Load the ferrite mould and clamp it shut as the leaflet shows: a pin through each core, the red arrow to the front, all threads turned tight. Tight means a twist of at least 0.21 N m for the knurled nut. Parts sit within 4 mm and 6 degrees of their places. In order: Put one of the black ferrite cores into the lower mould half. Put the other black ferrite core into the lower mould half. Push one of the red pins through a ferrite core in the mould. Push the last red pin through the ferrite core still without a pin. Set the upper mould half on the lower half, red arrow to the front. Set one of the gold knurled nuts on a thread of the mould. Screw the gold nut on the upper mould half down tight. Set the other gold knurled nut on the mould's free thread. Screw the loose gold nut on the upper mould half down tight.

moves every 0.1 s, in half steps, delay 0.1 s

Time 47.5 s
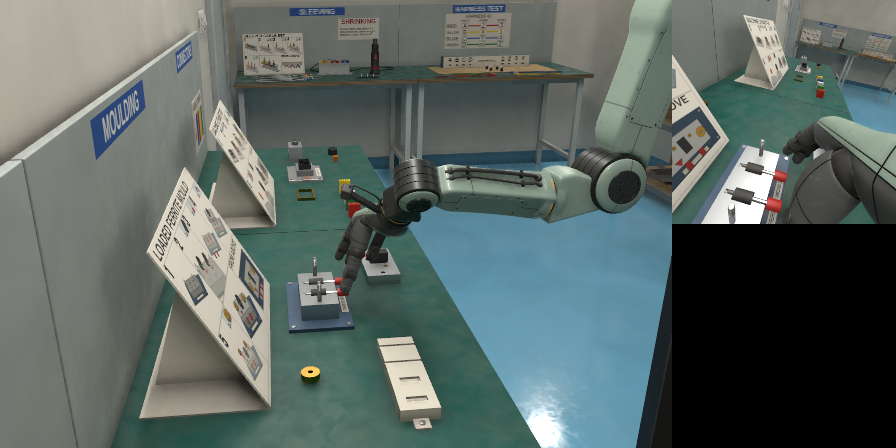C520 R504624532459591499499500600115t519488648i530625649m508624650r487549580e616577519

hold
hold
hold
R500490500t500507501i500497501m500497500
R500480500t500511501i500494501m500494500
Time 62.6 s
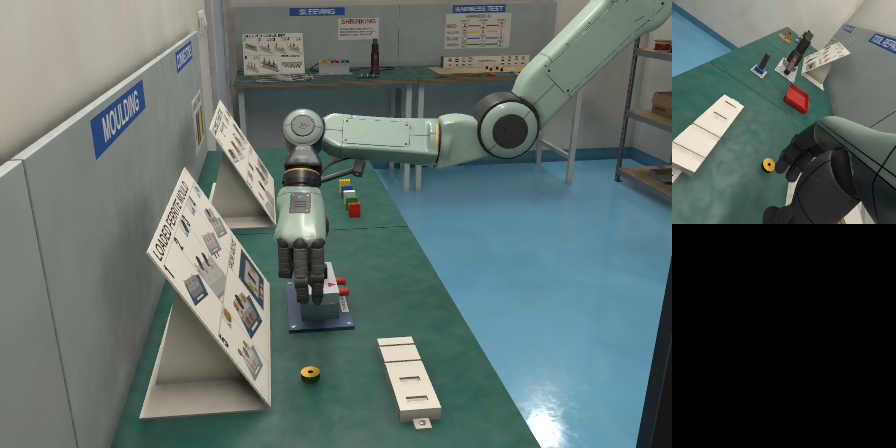C520 R489616494499600501494501400043t520525649i531587650m509587650r487548579e572555524

R501516421498510499500
R500528442499508502500
R501538463499504502500
R501544479497502501500
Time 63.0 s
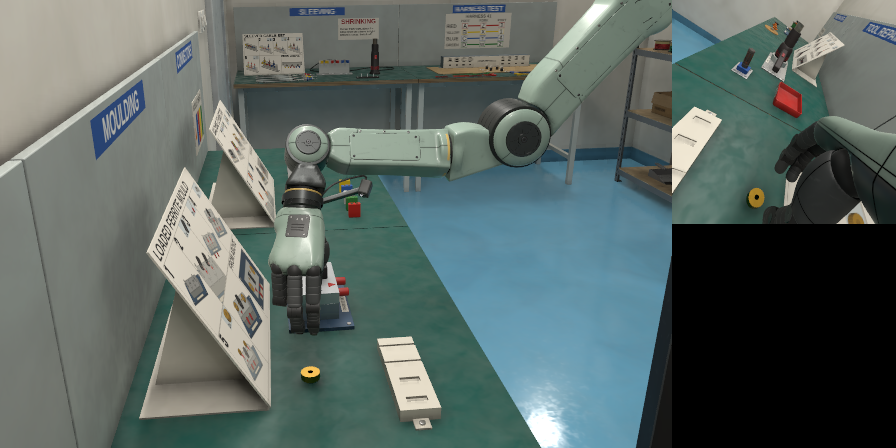C520 R489619476500600501486501401043t520525649i531587650m509587650r487548579e573556516

R499546490
R500544496
R500532500
R502520501
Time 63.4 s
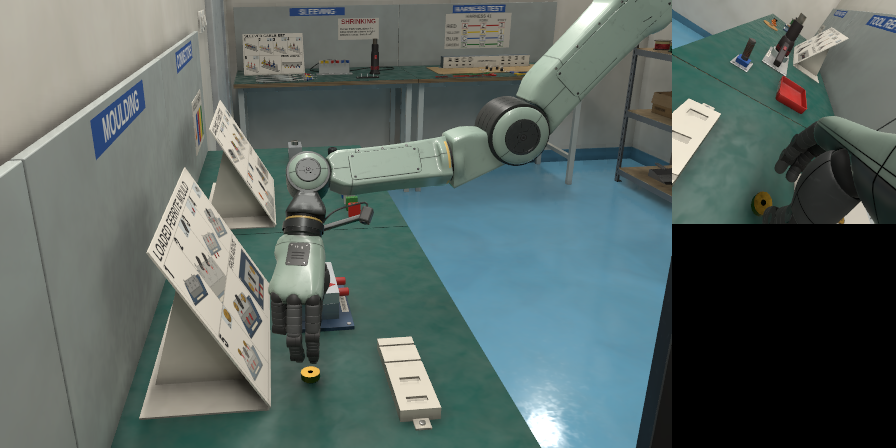C520 R489629473500600500485500401043t520525649i531587650m509587650r487548579e572555515

hold
R502502501
hold
hold
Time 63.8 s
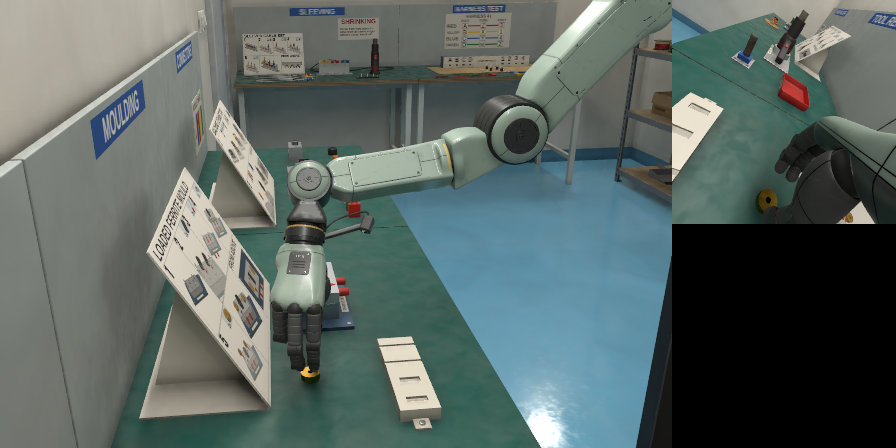C520 R489632473500600500485500401043t520525649i531587650m509587650r487548579e571554515

R497508501
R497516501
R499522502
R499528502
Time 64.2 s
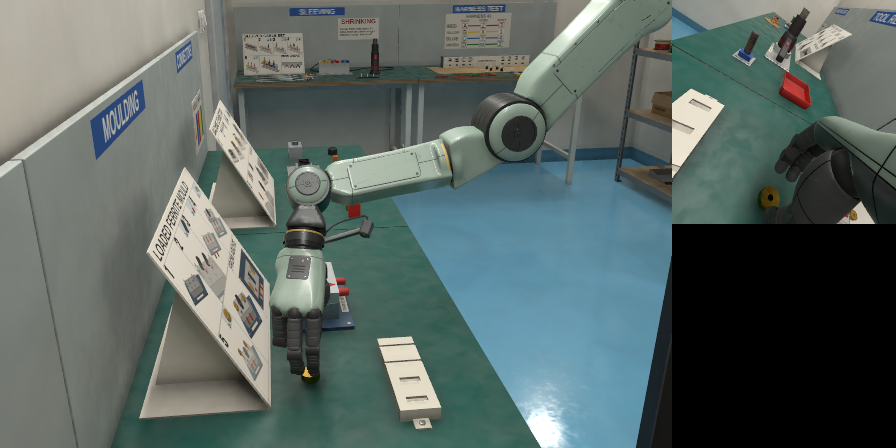C520 R489634473500600500485500401043t520525649i531587650m509587650r487548579e570553515

R497528501
R498526499
R500520500
R502512501
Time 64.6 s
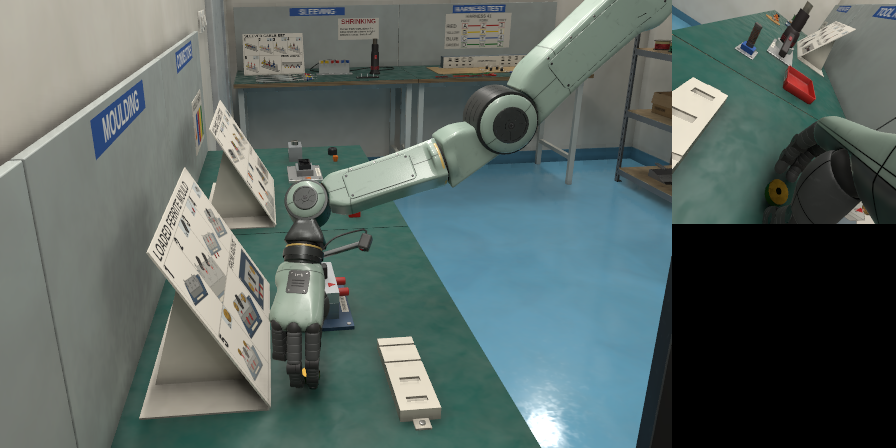C520 R488640473500600500485500401043t520525649i531587650m509587650r487548579e567550515

R500506500
hold
Rt499500500
hold
Rt499502500i500498500m500497500
Rt499505500i500495500m500494500
